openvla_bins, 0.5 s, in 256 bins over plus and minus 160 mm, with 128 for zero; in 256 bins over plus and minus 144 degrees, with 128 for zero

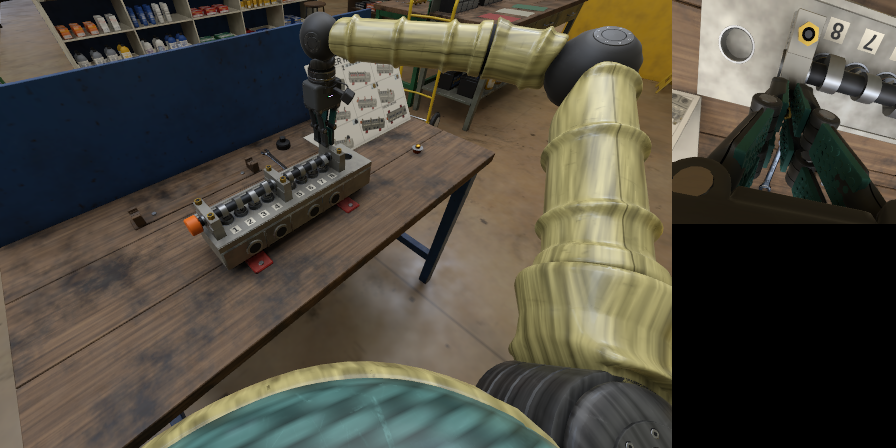R -32 -235 765, 0 68 73, -75 49 -45, 6. Base. Camera 571, 0 -68 -73

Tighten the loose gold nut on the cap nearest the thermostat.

127 128 129 128 161 164 0 128 128 128
